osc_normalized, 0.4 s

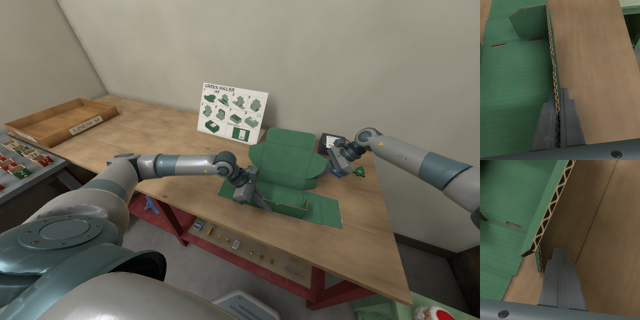R 698 -45 39, -18 48 -86, 94 35 0, 0. L 478 87 22, 11 -65 -75, -99 -16 -1, 3. Base. Head 26 43. Camera 128 38 595, 65 32 -68, 44 -90 0

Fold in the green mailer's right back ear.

[-0.329, -0.159, -0.032, 0.185, 0.029, -0.387, 1.00, -0.001, -0.003, 0.001, 0.000, 0.000, 0.000, 1.00, 0.000, 0.000, 0.000, 0.000, 0.000]
